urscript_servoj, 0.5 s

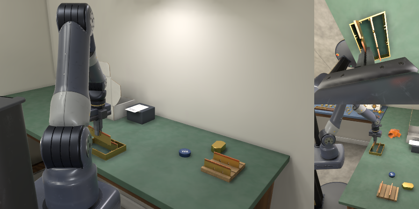R joints -20 36 95 3 46 -51, 464 157 913, 2 5 -100, 93 -36 0, 3. Torso joints 516. Base. Camera -490 -441 1412, 89 31 -32, 33 -94 0
servoj([-0.3495, 0.6359, 1.6580, 0.0536, 0.8087, -0.8911])
rq_move(247)
set_torso([0.516])
set_base([0.000, 0.000, 0.0000])

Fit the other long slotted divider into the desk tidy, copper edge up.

servoj([-0.3510, 0.6920, 1.6715, 0.0577, 0.7402, -0.8953])
rq_move(254)
